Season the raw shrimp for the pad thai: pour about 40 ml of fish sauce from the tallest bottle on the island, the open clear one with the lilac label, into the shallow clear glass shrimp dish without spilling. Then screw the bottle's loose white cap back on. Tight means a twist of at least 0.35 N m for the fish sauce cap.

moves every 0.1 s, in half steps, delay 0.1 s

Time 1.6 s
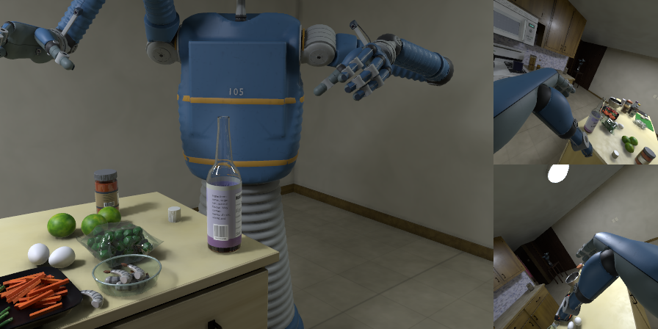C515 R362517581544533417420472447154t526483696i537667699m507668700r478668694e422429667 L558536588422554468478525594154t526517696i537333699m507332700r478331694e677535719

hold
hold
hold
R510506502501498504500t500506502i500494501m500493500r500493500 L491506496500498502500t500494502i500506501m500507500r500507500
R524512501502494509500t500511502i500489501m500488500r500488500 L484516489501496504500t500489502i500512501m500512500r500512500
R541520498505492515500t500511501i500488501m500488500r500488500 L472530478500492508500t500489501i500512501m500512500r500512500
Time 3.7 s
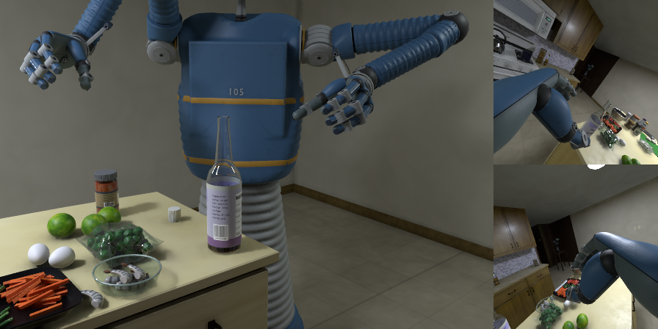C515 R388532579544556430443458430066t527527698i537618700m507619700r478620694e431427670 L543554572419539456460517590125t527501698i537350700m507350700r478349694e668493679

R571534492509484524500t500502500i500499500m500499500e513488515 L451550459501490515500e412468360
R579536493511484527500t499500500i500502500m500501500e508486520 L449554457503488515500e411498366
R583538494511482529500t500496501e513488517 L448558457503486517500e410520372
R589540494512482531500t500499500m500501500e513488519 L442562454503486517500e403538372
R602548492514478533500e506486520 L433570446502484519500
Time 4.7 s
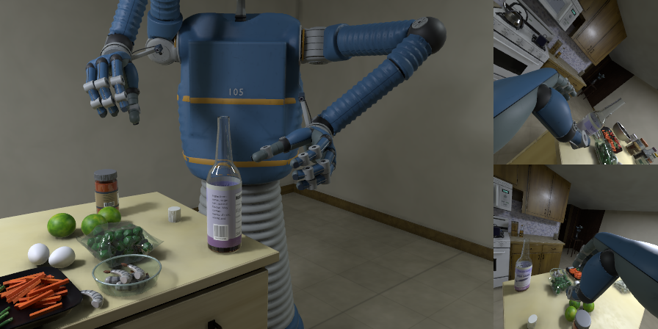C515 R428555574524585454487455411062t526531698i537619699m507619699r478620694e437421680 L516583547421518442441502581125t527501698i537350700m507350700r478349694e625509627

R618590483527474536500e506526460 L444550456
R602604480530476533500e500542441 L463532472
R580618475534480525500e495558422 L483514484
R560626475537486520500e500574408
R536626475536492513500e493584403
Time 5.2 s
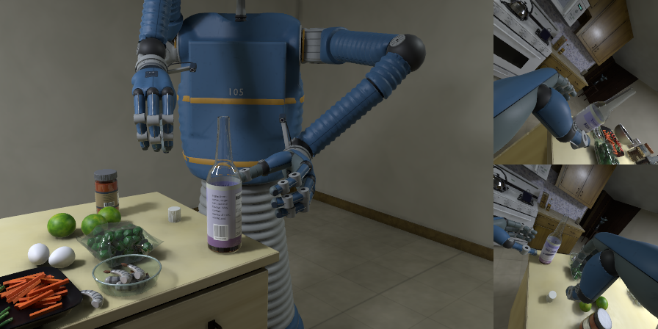C515 R450578571505597478512478403062t526531698i537619699m507619699r478620694e440428670 L507592539422517439438500579125t527501698i537350700m507350700r478349694e614516621

R519616475533496509500e484584407
R506590481524498503500e481574425
R500560488514500501500e485558444 L497496504500500500500
R497528495e491536465
R496510501e496522479
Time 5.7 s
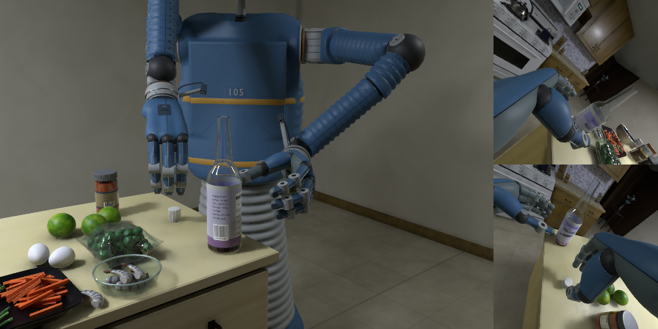C515 R454599567500600501516501401062t526531698i537619699m507619699r478620694e438440657 L506592538423518439438500579125t527501698i537350700m507350700r478349694e614515621

Re499516485
R495500503498500500500
R498498502
hold
L498496502
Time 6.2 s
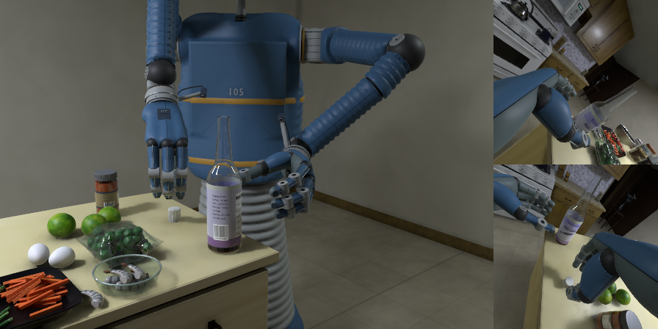C515 R453600567500600500516500401062t526531698i537619699m507619699r478620694e438440657 L507592539423517439438500579125t527501698i537350700m507350700r478349694e614515621

hold
hold
R497494504 L499494506
L497492505
R497494504
hold
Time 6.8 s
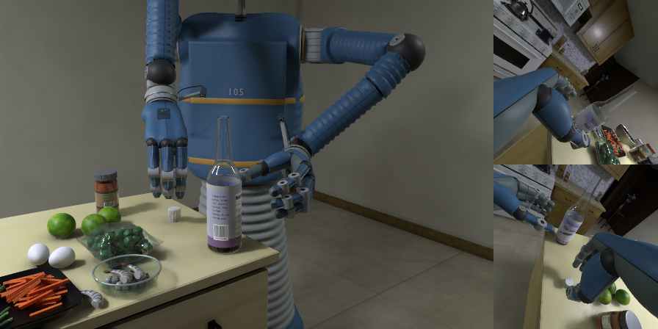C515 R453599567500600500516500401062t526531698i537619699m507619699r478620694e438440657 L507592539423518439438500579125t527501698i537350700m507350700r478349694e614515621

hold
R497508504t500501500i500499500m500499500r500498500 L491498496t500499500i500502500m500502500r500502500
R497522504t500505500i500496500m500495500r500495500 L480500486t500490500i500505500m500505500r500510500
R497542504r500495500 L463502470i500505500r500505500
R498554502t500500501i500501500m500501500 L448504457t500496500i500505500m500505500r500505500
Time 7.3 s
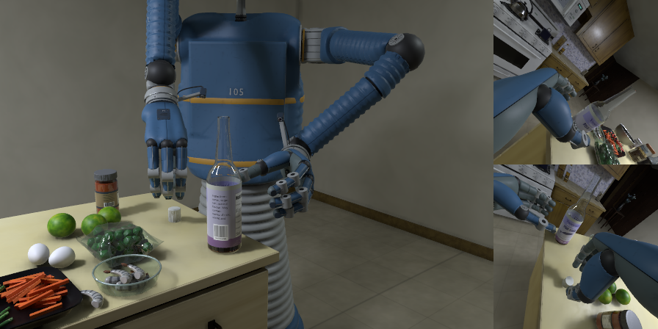C515 R453602568500600500516500401057t526534698i537616699m507616699r478617694e438442655 L505592537423517439438500579117t527496698i537353700m507353699r478354694e612515620

R498558502t500505500i500497500m500499500 L439504451t500497500i500505500m500505500r500503500
R500556502t500501500i500498500 L438502453t500501500i500501500m499500500
R499548504t500506499i500497500 L442498456t500494500i500503500m500501500
R499538504t500499500 L445496460t500499500m500502500
R499522504 L453496468t500494500i500505500
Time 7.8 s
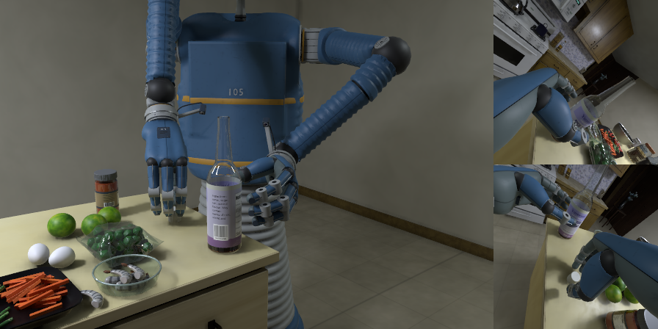C515 R453614567501600500516500401050t527538698i537614699m507614699r478615694e440451649 L493593526422517440439500579107t527490698i537358700m507357700r478358694e600517616

R497508504500500502500 L464496478t500501500i500501500
L480496490m500501500
R500496502
L498496502
Rt500504500i500497500m500496500r500496500 Lt500497500i500505500m500504500r500504500
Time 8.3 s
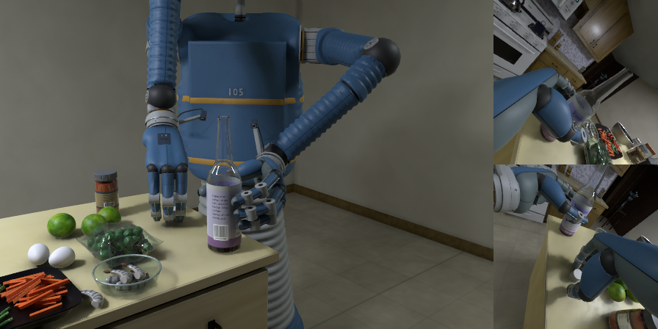C515 R453616567500600500516500401052t526537698i537614699m507614699r478615694e442452649 L487593522422517439438500579104t527490698i537360700m507359700r478358694e595518615

Rt500512500i500489500m500489500r500488500 Lt500489500i500512500m500512500r500512500
Ri500489500m500488500r500488500 Li500512500m500512500r500512500
Rt500511500i500488500m500488500r500488500 Lt500490500i500512500m500512500r500512500
Rt500510500i500489500m500489500r500494500 Lt500491500i500512500m500512500r500512500
Rt500505498i500497499m500499499r500495500 Lt500491500i500512500m500512500r500512500
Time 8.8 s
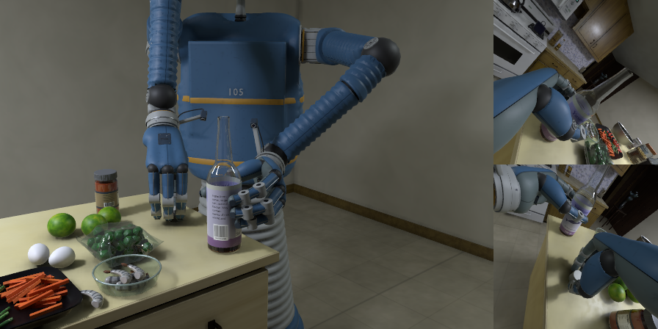C515 R453616567500600500516500401026t527549698i537601700m507601700r478601694e442452649 L487593522423518439438500579078t527478698i537375700m507373700r478373694e595518615

Rt501517494i500493497m500498498r500498500 Lt500491500i500498500m500498500r500505500
Rt503528489i500487494m500495496 Lt500496499i500501499m500500499r500501500
Rt503528491i500485495m500493497 Lt501483497i500508498m500504498r500502499
Rt502520494i499485496m500492497r500499500 Lt501474495i500518497m500511497r500504499
R499494504t501516496i499487497 L497494504t501471495i500518498m500511498r500505499
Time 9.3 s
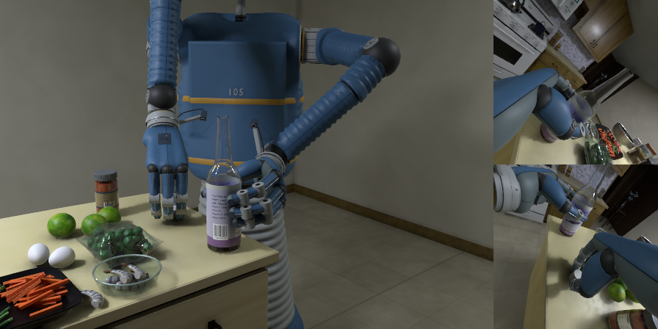C515 R453616567500600500516500401022t527554696i538601699m507601699r478598694e442452648 L487593522423518439438500579071t527474698i537378699m507376699r478378694e595518615

R499486504 L499486504t501469494i500520497m500513498
R499472504m501493498 L499472504
R500452502 L499448504
R499436504 L498428502
R497436504 L498428502
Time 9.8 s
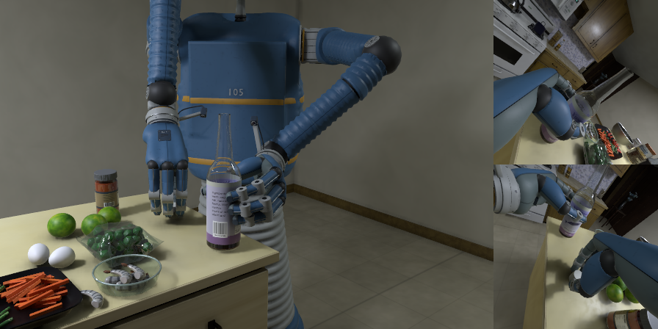C515 R453611567500600500516500401022t526552697i537600700m507601699r478597694e441447652 L487589522423517439438500578068t527474698i537381699m507378700r478379693e596513615

R497450504t503521493i499487495 L497444504
R498470502t503524492i499485495m501492497 L498466502
Rt503527491i499483494m501491496
Rt502521494i499486496m500492497
Rt502517495i500488496m500493497
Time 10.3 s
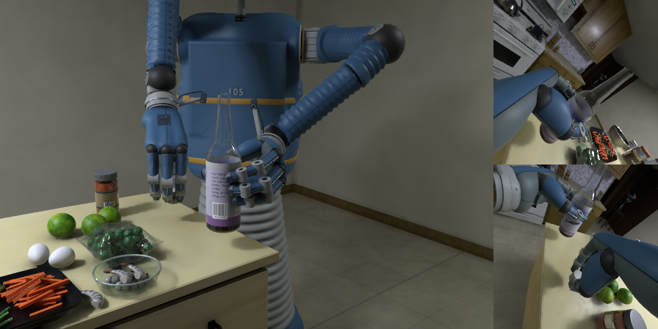C515 R453604567499600500516500401022t526553697i537600699m507601699r478597694e439443655 L487581522423518439438500579068t527474698i537381699m507378700r478379693e598509615

hold
hold
hold
R499484504 L498482498499500496500
R497468504 L498470487500500488500
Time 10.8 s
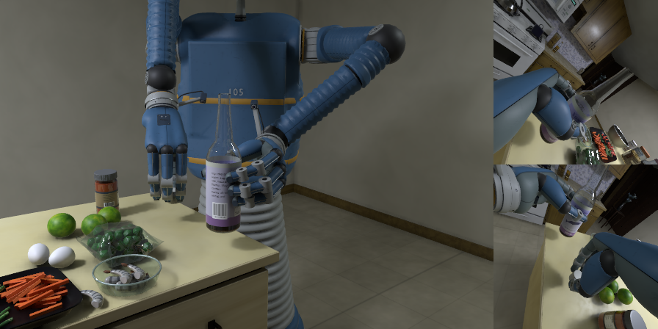C515 R453604567500600500516500401022t526552697i538600699m507600699r478597694e439442655 L487581522423518439438500579068t527474698i537381699m507378700r478379693e598508615

R493436503 L497454473501500476500
R487408505498498498500 L498448459503500464500
R472384507495494497500t503519494i499488496 L499454447503500454500
R455374511493488494500t503522493i499486496m501492497 L496468440502502447500e443426499
R438378512489484494500t503525492i499484495m501491497 L496486438503500445500
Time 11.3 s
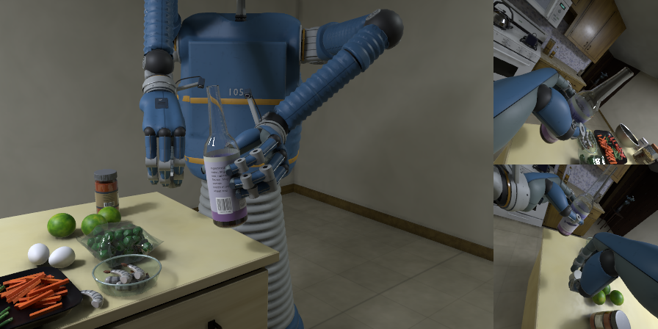C515 R450588568500600498518498402022t527552697i538600699m507600699r478597694e429430665 L487574514428534440440512579068t527474698i537381699m506378700r478379693e592493616

R424388513489480492500t503527491i499483495 L496498440502500447500
R418406514487480491500t503528491i499482494m501490496r500498500 L497506444502498451500
R418420514487480491500 L498510451501498455500
R420432514487480491500 L499512455500498459500
R423438515487480491500 L500516459500498461500
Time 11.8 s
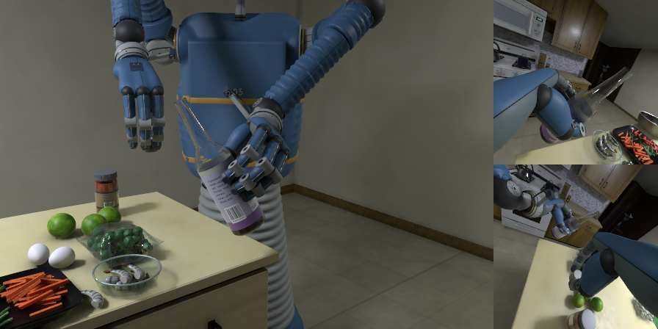C515 R435567569505599488531487406021t527553697i538600699m507600699r478595694e393424680 L487577501444559442449531580068t527474698i537381699m506379700r478379693e578483616

R428440514489482492500 L500516461499498463500
R430442514489482492500 L499516463499498465500
R430442512489482492500 L499516463501498465500
R430442512489482494500 L500518461501498465500
R428442512487482493500 L498518461501500464500
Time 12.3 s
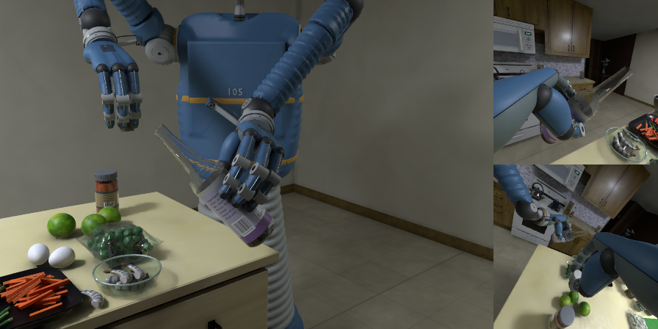C515 R422556571512598482542478412021t527553697i538600699m507600699r478595694e362433693 L488582492459571442458541581068t527474698i537381699m506379700r478380693e566482616

R426440514487482491500e355628562 L500520459500500461500
R418434514486480491500e368636565 L501522455498500459500
R411428515486478491500e385636563 L500524451499500457500
R407424516484478491500e401636555 L502528460499498455500
R407424516484478491500e420630543 L507530475499498453500t500468494i499517497m501510498r501504500
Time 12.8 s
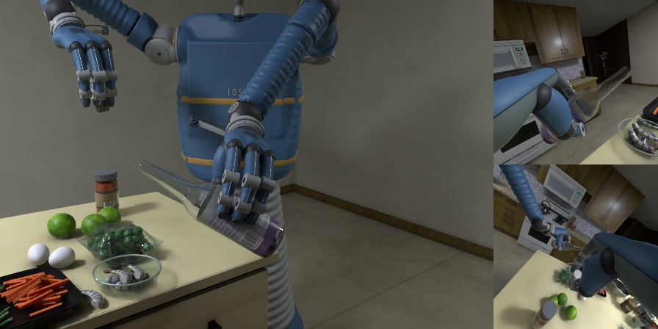C515 R404541573520594473554467423021t527553697i538600699m507600699r478595694e329461713 L488590481482581444473550582068t528474698i537381699m506379700r478380693e547488616

R423436515487480491500 L510530492497498456500
R442452513491486492500 L510528502496500460500
R470472508495492495500 L509528504497500467500
L509526504498500471500
R499494504 L505528503498498477500
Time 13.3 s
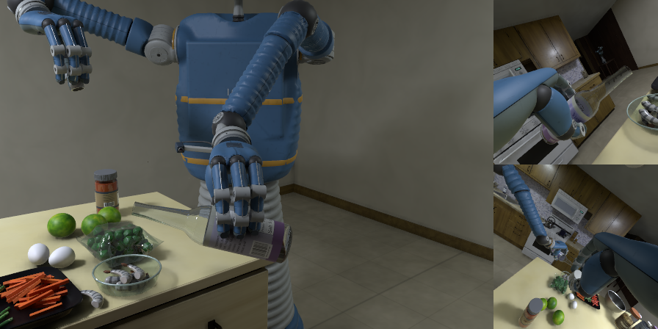C515 R391530574528591468561458433021t527553697i538600699m507600699r478595694e320476719 L490597478506583444489556582068t528474698i537381699m507379700r478380694e536495617

R501496504t504526491m500489496 L503528505500500482500
Rt503520494i499485496m500491497 L501520506499500484500
Rt503517495i499487496m500492497 L501510506499500485500
L501496506499500485500
Rt502518495 L501488506499500485500t499468494r500505499
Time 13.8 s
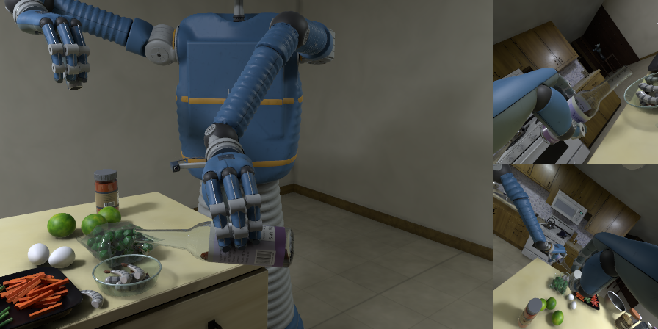C515 R390530574528591468560457433022t527552697i537600700m507600699r478595694e320476719 L491602478517581444496557582068t528474698i537381699m507379700r478380694e531501618

L501482504500500488500
L503480505500500490500
hold
L503488505
hold
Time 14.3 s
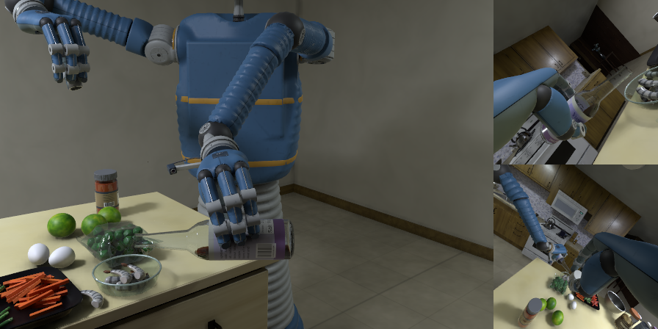C515 R390530574528591469560458433022t527552697i537599699m507600699r478595694e320476719 L491600478524580444500557582068t528474698i537381699m507379700r478381694e529500619

hold
L503494505
hold
R505496505 Lt498468494
R507496506
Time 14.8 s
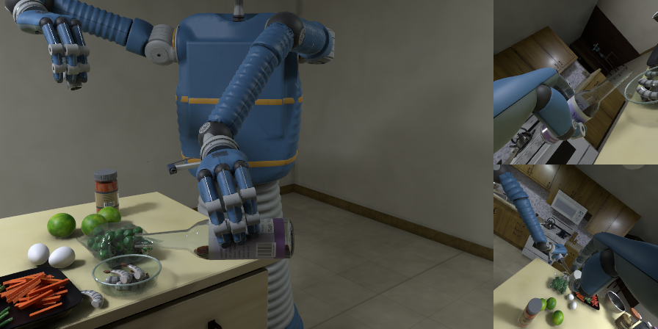C515 R390530574528591469560458433022t527552697i537599699m507600699r478595694e320476719 L491600478523580444500557582068t528474698i537381699m507379700r478381694e529500619

hold
hold
hold
hold
hold
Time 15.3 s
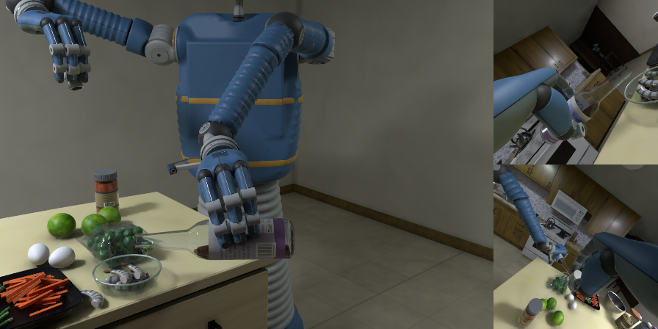C515 R391530575528591468560458433022t527552697i537599699m507600699r478595694e320476719 L491600478523580444500557582068t527474698i537382699m507379700r478381694e529500619

hold
hold
L507488504501500496500
L510484502500498492500
L514480501500498492500
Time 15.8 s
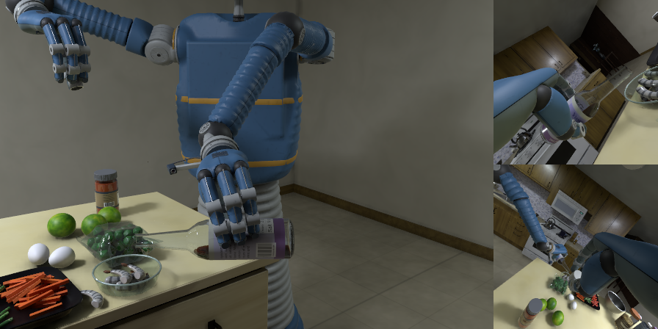C515 R391530575528591469560458433022t527552697i537599699m507600699r478595694e320476719 L491600478524579444501557582068t527474698i537382699m507379700r478381694e529500619

L512480500500500492500
L510482502
L505484503501500494500t501466493i500520496m501512497
L503486505501500496500
L501486504499500496500
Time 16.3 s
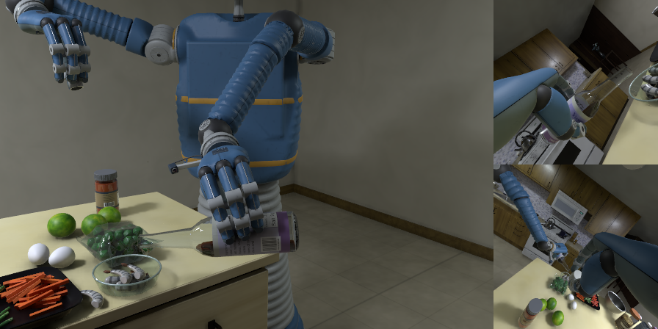C515 R391530575528591469560458433022t527552697i537599699m507600699r478595694e320476719 L493598478529578445503557582068t528474698i537382699m507379700r478381694e528499619

L501486504499500496500
L501488504499500496500
L501488504
L503488505501500496500
L503488505
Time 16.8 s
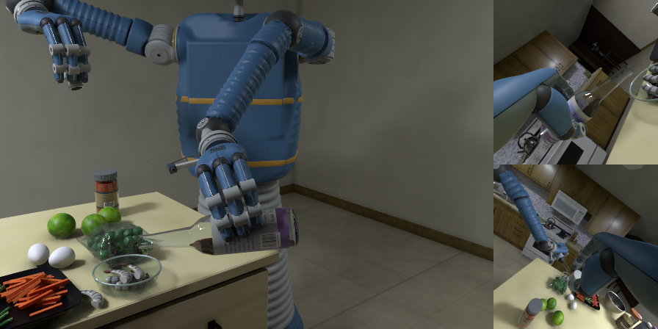C515 R391530575528591469560458433022t527552697i537599699m507600699r478595694e320476719 L493597478531577444505557582068t528475698i537382699m507380700r478381694e527499619

L501486504
L501488504500500498500
L501488504498500498500
L503490505499500496500
L503490507
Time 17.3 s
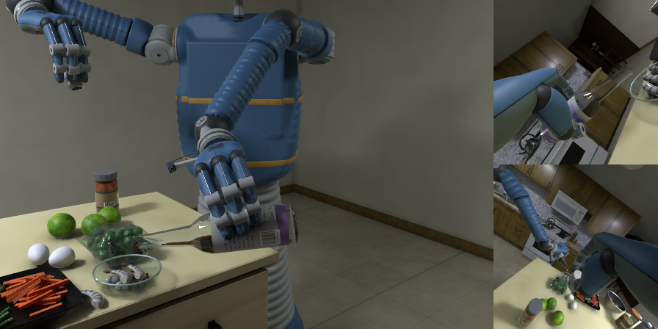C515 R391530575528591469560458433022t527552697i537599699m507600699r478595694e320476719 L493595478532577445506557582068t528475698i537382699m507380700r478381694e527499620

hold
hold
hold
Rt501518495i499487496m501492497
hold
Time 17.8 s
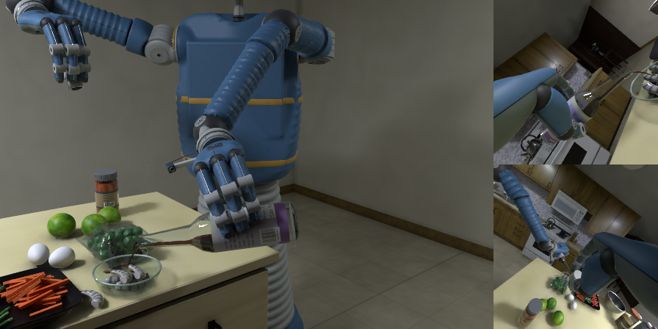C515 R391530575528591469560458433022t527552697i537599699m507600699r478595694e320476719 L493595478533576444507557582068t528475698i537382699m507380700r478381694e526499620

hold
hold
hold
hold
hold
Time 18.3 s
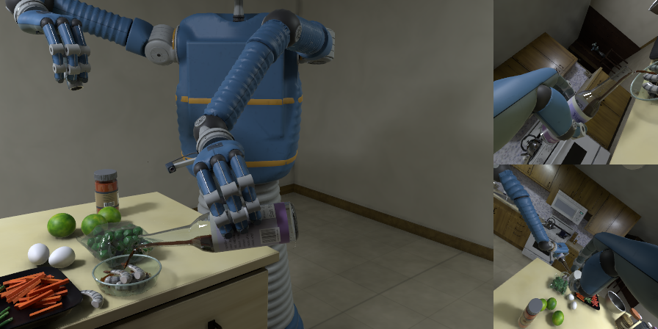C515 R391530575528591469560458433022t527552697i537599699m507600699r478595694e320476719 L493595478533576444507557582068t528475698i537382699m507380700r478381694e526499620

hold
hold
hold
hold
hold
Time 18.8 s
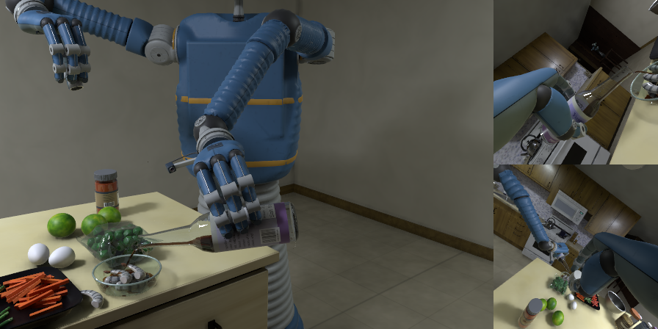C515 R391530575528591469560458433022t527552697i537599699m507600699r478595694e320476719 L493595478533576444507557582068t528475698i537382699m507380700r478381694e526499620

hold
hold
hold
hold
hold
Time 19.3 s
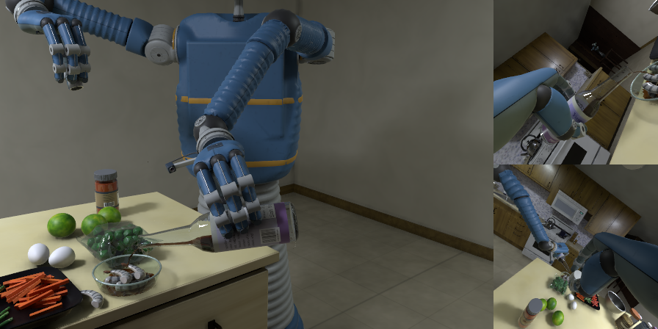C515 R391530575528591469560458433022t527552697i537599699m507600699r478595694e320476719 L493595478533576444507557582068t528475698i537382699m507380700r478381694e526499620

hold
hold
hold
hold
hold
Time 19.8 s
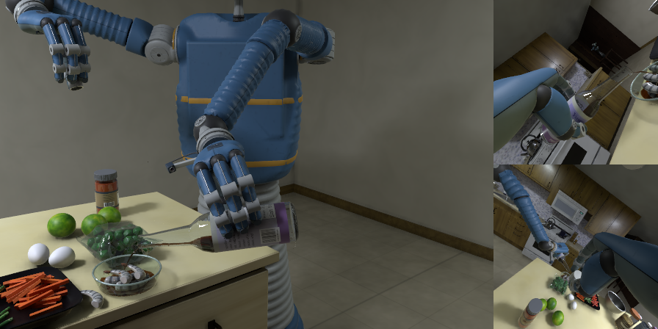C515 R391530575528591469560458433022t527552697i537599699m507600699r478595694e320476719 L493595478533576444507557582068t528475698i537382699m507380700r478381694e526499620

hold
hold
hold
hold
hold
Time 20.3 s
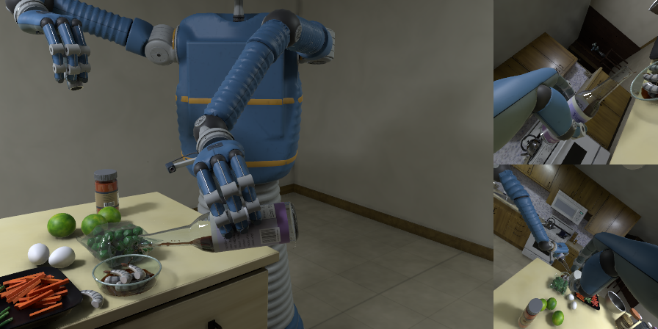C515 R391530575528591469560458433022t527552697i537599699m507600699r478595694e320476719 L493595478533576444507557582068t528475698i537382699m507380700r478381694e526499620

hold
hold
hold
hold
hold
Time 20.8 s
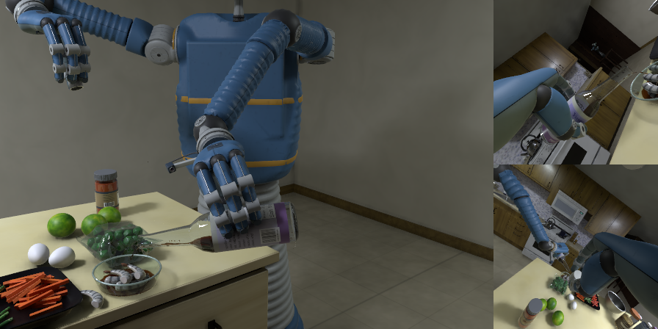C515 R391530575528591469560458433022t527552697i537599699m507600699r478595694e320476719 L493595478533576444507557582068t528475698i537382699m507380700r478381694e526499620

hold
hold
hold
hold
hold
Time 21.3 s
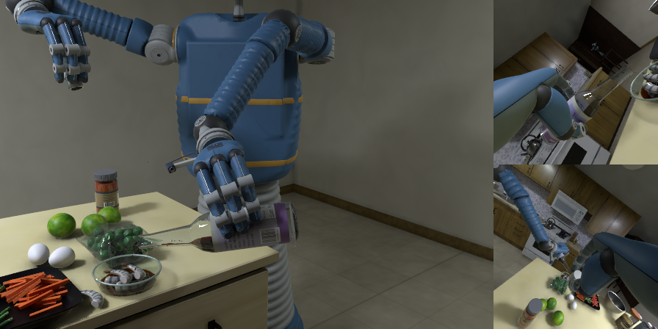C515 R391530575528591469560458433022t527552697i537599699m507600699r478595694e320476719 L493595478533576444507557582068t528475698i537382699m507380700r478381694e526499620

hold
hold
hold
hold
hold
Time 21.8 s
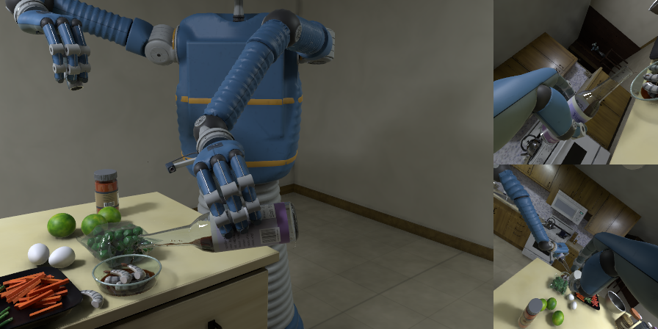C515 R391530575528591469560458433022t527552697i537599699m507600699r478595694e320476719 L493595478533576444507557582068t528475698i537382699m507380700r478381694e526499620

hold
hold
hold
hold
hold
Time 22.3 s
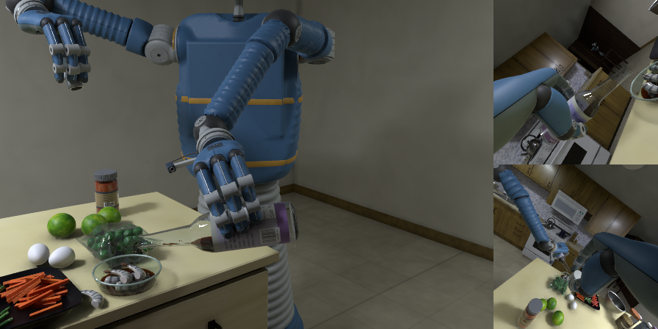C515 R391530575528591469560458433022t527552697i537599699m507600699r478595694e320476719 L493595478533576444507557582068t528475698i537382699m507380700r478381694e526499620

hold
hold
hold
hold
hold
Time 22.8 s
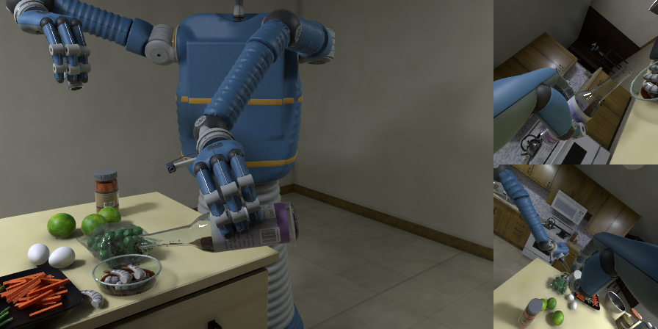C515 R391530575528591469560458433022t527552697i537599699m507600699r478595694e320476719 L493595478533576444507557582068t528475698i537382699m507380700r478381694e526499620

hold
hold
hold
hold
hold
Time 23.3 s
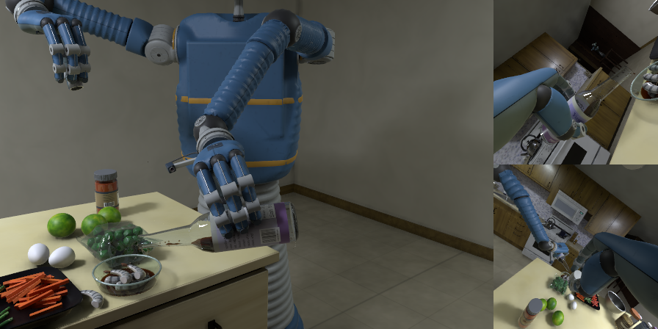C515 R391530575528591469560458433022t527552697i537599699m507600699r478595694e320476719 L493595478533576444507557582068t528475698i537382699m507380700r478381694e526499620

hold
hold
hold
hold
hold
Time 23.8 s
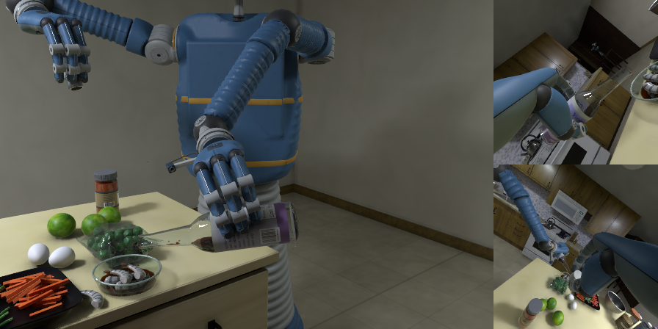C515 R391530575528591469560458433022t527552697i537599699m507600699r478595694e320476719 L493595478533576444507557582068t528475698i537382699m507380700r478381694e526499620

hold
hold
hold
hold
hold
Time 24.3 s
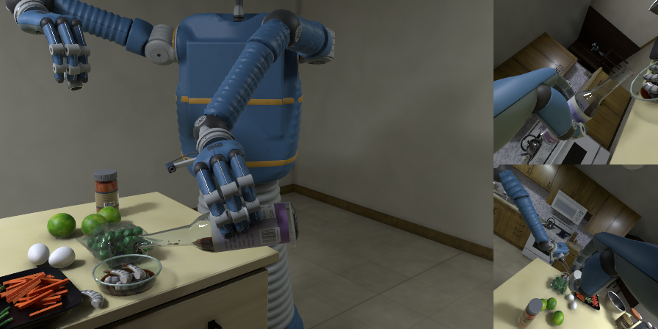C515 R391530575528591469560458433022t527552697i537599699m507600699r478595694e320476719 L493595478533576444507557582068t528475698i537382699m507380700r478381694e526499620

hold
hold
hold
hold
hold
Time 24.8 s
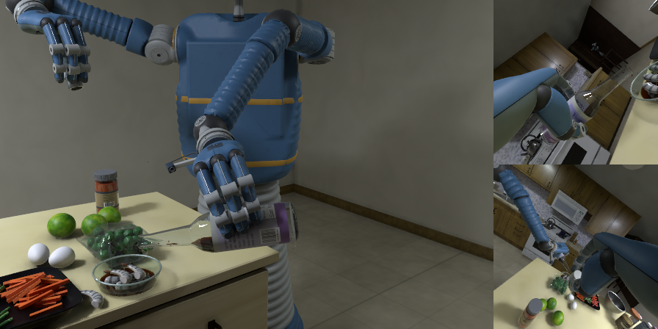C515 R391530575528591469560458433022t527552697i537599699m507600699r478595694e320476719 L493595478533576444507557582068t528475698i537382699m507380700r478381694e526499620

hold
hold
hold
hold
hold
